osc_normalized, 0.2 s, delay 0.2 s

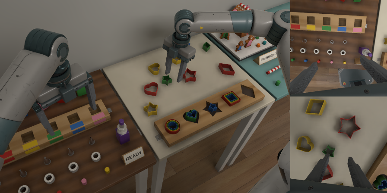R 640 -290 72, -1 7 -100, -100 -8 1, 56. L 594 195 253, 0 0 -100, 0 -100 0, 128. Base. Camera 147 314 865, 47 -42 -78, -65 -76 2

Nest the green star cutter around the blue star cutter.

[0.016, 0.001, -0.042, -0.005, -0.002, 0.002, 0.13, 0.000, 0.000, 0.000, 0.000, 0.000, 0.000, -1.00, 0.000, 0.000, 0.000]
